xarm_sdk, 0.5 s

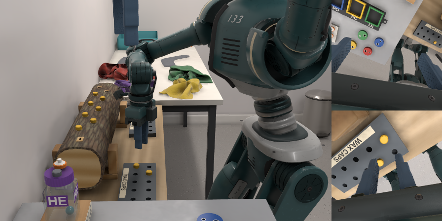R 349 -54 102, 1 0 -100, -54 -84 0, 28. L 416 347 482, 0 0 -100, 6 -100 0, 110. Base. Camera 465 975 571, -17 -93 -34, -98 18 0
right.set_servo_cartesian([349.0, -53.6, 101.6, -179.8, -0.6, -32.7])
right.set_gripper_position(216)
left.set_servo_cartesian([416.0, 346.7, 482.2, -180.0, -0.2, 3.6])
left.set_gripper_position(850)
base.move(0.0, 0.0, 0.0)

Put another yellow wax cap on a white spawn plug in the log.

right.set_servo_cartesian([334.0, -12.4, 55.4, -179.6, -0.5, -32.6])
left.set_servo_cartesian([415.9, 346.8, 482.1, -180.0, -0.2, 3.6])
